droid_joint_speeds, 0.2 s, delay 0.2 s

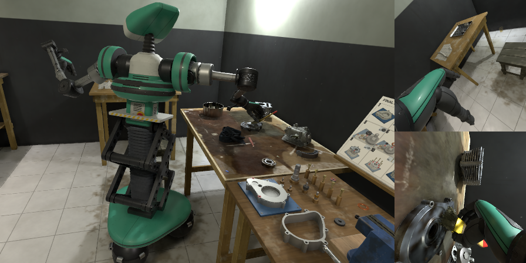R joints 34 92 -54 110 19 -72 52, 411 -602 53, -26 -69 -68, 94 -35 0, 37, tips 14 20 124, 20 72 125, 4 72 126, -13 67 121, -28 68 109. L joints -9 52 81 90 69 -108 -40, 242 677 227, 0 0 -100, -100 0 0, 96, tips 15 12 123, 21 -106 124, 4 -106 125, -13 -107 122, -28 -104 102. Torso joints 200. Base. Camera -1135 -585 581, 89 22 -39, 27 -96 6

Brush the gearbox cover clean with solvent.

[-0.01, 0.32, -0.04, -0.06, 0.17, 0.34, -0.02, 0.77, 0.000, 0.000, 0.000, 0.000, 0.000, 0.000, 0.000, 0.000, 0.000, 0.000, 0.000, 0.000, 0.000, 0.000, 0.000, 0.00, 0.00, 0.00, -0.01, 0.00, 0.00, -0.01, 0.00, 0.000, 0.000, 0.000, 0.000, 0.000, 0.000, 0.000, 0.000, 0.000, 0.000, 0.000, 0.000, 0.000, 0.000, 0.000, 0.000, 0.000, 0.000, 0.00]
